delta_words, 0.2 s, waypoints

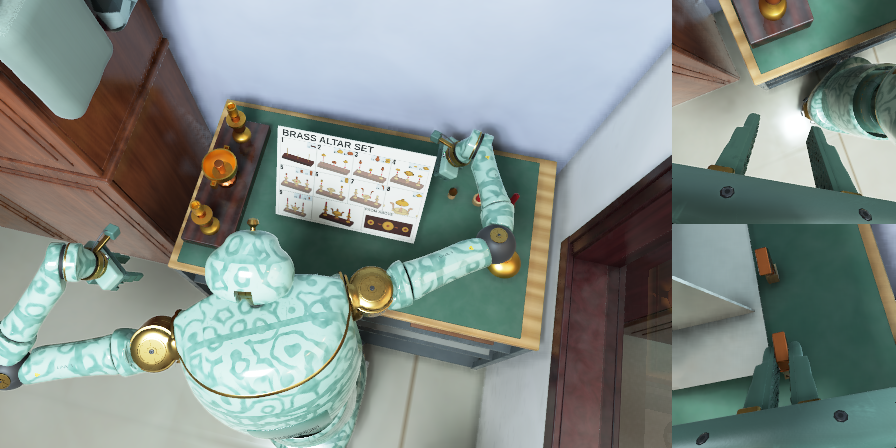R 235 1371 680, -52 84 12, 23 0 97, 11. L -519 1176 327, 22 95 20, 67 0 -74, 47. Base. Camera 1444, -2 94 35, 100 2 0

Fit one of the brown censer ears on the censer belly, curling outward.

R up 7 close 11 L right 0 B500500500
